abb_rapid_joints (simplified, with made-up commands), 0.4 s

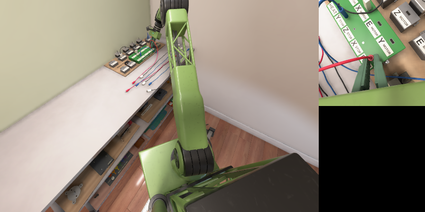R joints 13 58 60 26 79 -127, 1039 -111 53, -14 48 -87, 96 27 0, 11. Torso joints 543. Base. Head -20 55. Camera 7 171 632, 53 -19 -82, -34 -94 0
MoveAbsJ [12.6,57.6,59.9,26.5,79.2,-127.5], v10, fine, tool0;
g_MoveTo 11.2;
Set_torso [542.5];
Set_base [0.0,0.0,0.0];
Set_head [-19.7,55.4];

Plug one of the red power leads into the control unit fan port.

MoveAbsJ [12.5,58.4,60.6,26.6,77.8,-128.1], v40, fine, tool0;
g_MoveTo 0.0;
Set_base [0.0,0.1,0.0];
Set_head [-19.6,55.4];
